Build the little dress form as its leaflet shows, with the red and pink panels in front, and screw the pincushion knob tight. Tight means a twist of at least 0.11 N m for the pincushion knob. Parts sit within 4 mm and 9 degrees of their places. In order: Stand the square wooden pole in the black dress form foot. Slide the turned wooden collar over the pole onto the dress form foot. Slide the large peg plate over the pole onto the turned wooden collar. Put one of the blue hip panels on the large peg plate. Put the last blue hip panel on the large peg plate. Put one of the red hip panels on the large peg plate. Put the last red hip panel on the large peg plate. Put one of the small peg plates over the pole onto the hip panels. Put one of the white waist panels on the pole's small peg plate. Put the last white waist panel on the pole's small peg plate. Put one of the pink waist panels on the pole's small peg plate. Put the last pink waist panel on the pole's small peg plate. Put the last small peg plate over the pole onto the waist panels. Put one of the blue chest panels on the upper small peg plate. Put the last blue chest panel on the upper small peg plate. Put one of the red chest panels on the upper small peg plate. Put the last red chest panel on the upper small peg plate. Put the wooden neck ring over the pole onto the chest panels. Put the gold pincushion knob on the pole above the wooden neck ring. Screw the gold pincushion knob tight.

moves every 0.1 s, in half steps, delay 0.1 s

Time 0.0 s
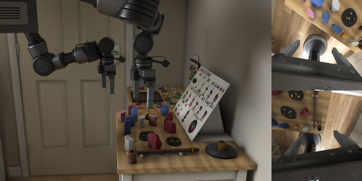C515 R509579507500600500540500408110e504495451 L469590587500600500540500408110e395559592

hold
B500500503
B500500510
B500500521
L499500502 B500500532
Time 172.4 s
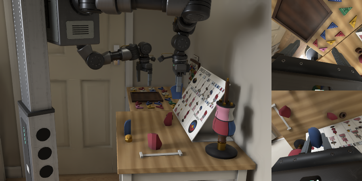C515 R554584569500600500508500600031e555490514 L515605685500600500553500415110e443565661

R578444439498572499500e487448452
R581444438498574499500e486450463
R580452435500576500500e485464465
R584458431500578500500
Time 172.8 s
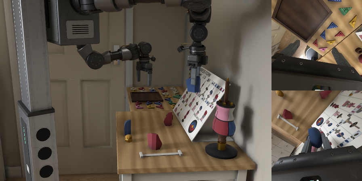C515 R572571555500600500562500579031e551478502 L515605685500600500553500415110e443565661

R581478425500576500500
R578494421498574499500
R571508422498570499500
R562514432498560499500
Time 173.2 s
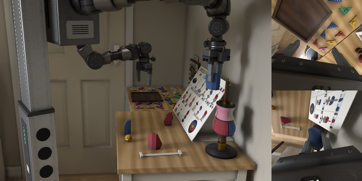C515 R586567542499600501591500542031e550479498 L515605685500600500553500415110e443565661

R544514452498542499500
R529508469499528497500
R515504482499514497500
R507502490500508500500
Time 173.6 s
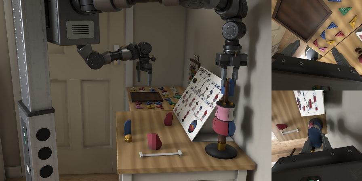C515 R596569531500600500600500510031e550481497 L515605685500600500553500415110e443565661

hold
hold
hold
hold
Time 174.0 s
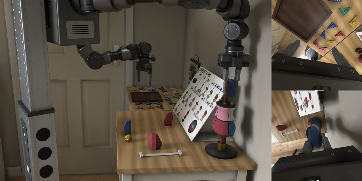C515 R597570529500600500600500506031e550481497 L515605685500600500553500415110e443565661

hold
R499498502
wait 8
R494508495
R489516491499500497500
R489518491
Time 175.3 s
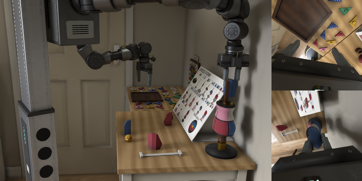C515 R597570530500600500600500506031e550482497 L515605685500600500553500415110e443565661

R495512496
R500510500
R502510501
R500510500
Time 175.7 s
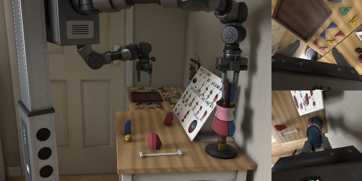C515 R596573528501600500600499506031e549483495 L515605685500600500553500415110e443565661

R500510500
R498510499
R499510502
R499506502
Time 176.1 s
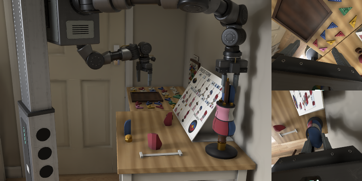C515 R596575528501600500600499506031e549484496 L515605685500600500553500415110e443565661

hold
hold
hold
R500502500500500500515
R500502500500500500510
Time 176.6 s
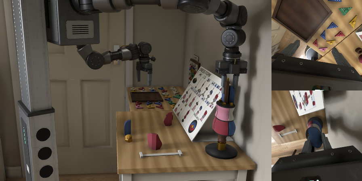C515 R596576528501600500600499506031e549485496 L515605685500600500553500415110e443565661

hold
hold
hold
hold
R498498499
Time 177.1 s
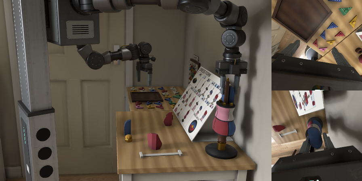C515 R596576528501600500600499506041e549485496 L515605685500600500553500415110e443565661

hold
hold
hold
R500482500500500500509e499484497
R497462503500498500500
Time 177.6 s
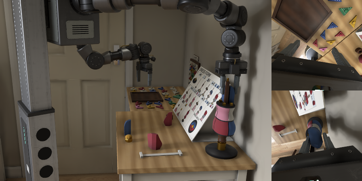C515 R596576528501600500600499506041e549485496 L515605685500600500553500415110e443565661

R481440509500484500500
R459434517497468501500e490456484
R430458527495444502500e490462484
R406490538493424501500e491476487
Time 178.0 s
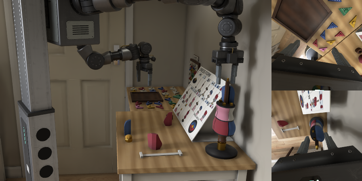C515 R588564531501600498596500527050e547476492 L515605685500600500553500415110e443565661

R393522541492412503500
R398536541491410505500
R403550539490410507500
R406556538492412507500
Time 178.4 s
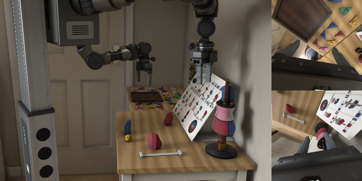C515 R570569539502600493568504573050e547476492 L515605685500600500553500415110e443565661

R404556537494414508500
R404556537494416508500
R406556538493416510500
R406556538492414512500
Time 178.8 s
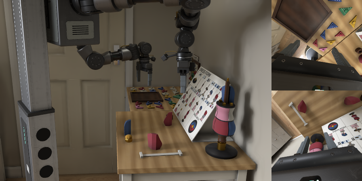C515 R551581546502599489514511598050e551481500 L515605685500600500553500415110e443565661

R406556538491414511500
R404556537491414511500
R405556540492416512500
R406556538493416515500e502560620
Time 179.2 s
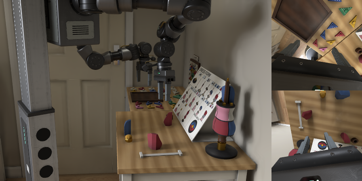C515 R532592554502599483454516587050e556490519 L515605685500600500553500415110e443565661

R404556537493416516500e493560631
R404556537493416516500e481562638
R408556537491416516500e470568634
R408554537490416517500
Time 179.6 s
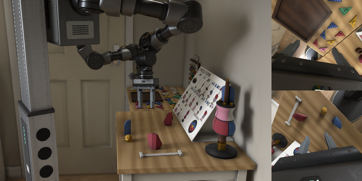C515 R513604562503598479412512545050e555503545 L515605685500600500553500415110e443565661

R414550535493424516500
R422546530493432515500
R444534523495450511500
R466520513497468507500
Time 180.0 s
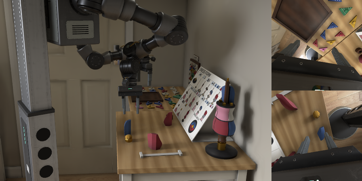C515 R496614569504597475400503495050e545517568 L515605685500600500553500415110e443565661

R481510507498484504500
R489506504499492502500
hold
hold
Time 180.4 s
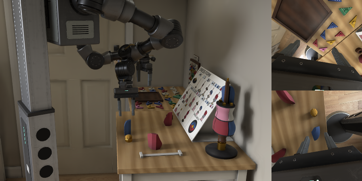C515 R493616570505597474401500483050e541521574 L515605685500600500553500415110e443565661

R500500500500500500500
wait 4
R501500498
hold
hold
hold
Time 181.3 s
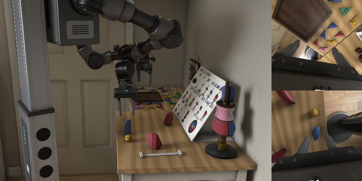C515 R493616570505597474401500483050e541521574 L515605685500600500553500415110e443565661

R502516495
R505534489500502500500
R505548485
R505550485
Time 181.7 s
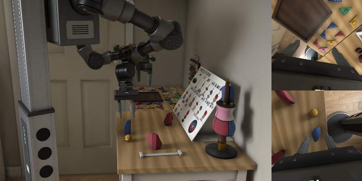C515 R493621569504597474401500484050e541525571 L515605685500600500553500415110e443565661

R502544486
R502530492
R500514496
hold
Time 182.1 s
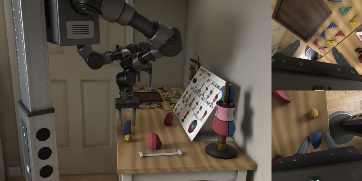C515 R494628566504597474401500484050e540530568 L515605685500600500553500415110e443565661

R500500500
hold
hold
R500500500500500500477
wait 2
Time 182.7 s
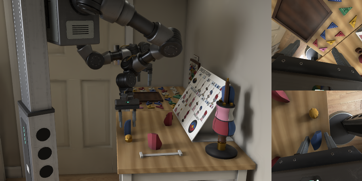C515 R494629566504597474401500484050e540530567 L515605685500600500553500415110e443565661

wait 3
R500500500500500500495
hold
hold
R500482500
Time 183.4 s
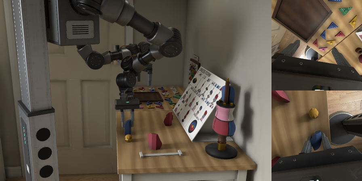C515 R494629566504597474401500484031e540530567 L515605685500600500553500415110e443565661

R503462497500504500500e512472508
R523444484503520497500e534450478
R546434466507540494500
R565436453510556492500
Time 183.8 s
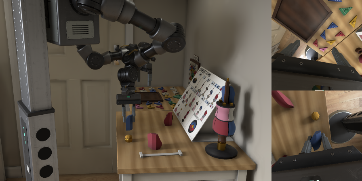C515 R497620564504597476400502493031e543525566 L515605685500600500553500415110e443565661

R576440445511564490500
R579444442511568490500e542434341
R580444444511568490500e524438326
R580444444511568490500
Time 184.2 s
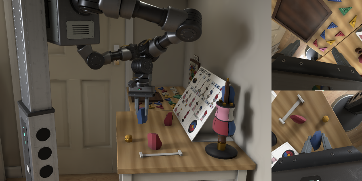C515 R512608553501598483407507537031e554510540 L516605685500600500553500415110e443565661

R581442443511568490500
R581444443510566492500
R581444443511568494500
R580444444511568496500
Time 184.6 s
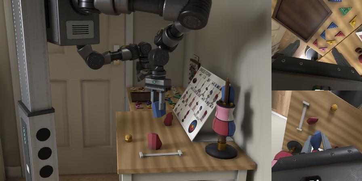C515 R528597542500600490435507576031e553497506 L515605685500600500553500415110e443565661

R579442444511568496500
R578442445510568498500
R580444444509568500500
R583444443510568502500
